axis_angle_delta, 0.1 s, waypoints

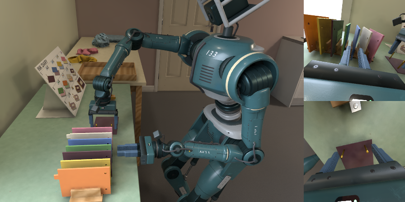R 528 -72 38, 0 0 -100, 98 -19 0, 95. L 484 147 64, 99 -14 0, -14 -99 1, 22. Base. Camera 572 801 604, -26 -86 -45, -96 26 5

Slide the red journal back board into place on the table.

right position: 0.0 0.1 -0.4; rotation: 0.49 -0.86 0.14 0.1
left position: -0.1 0.0 0.1
base: 0.0 0.0 0.0
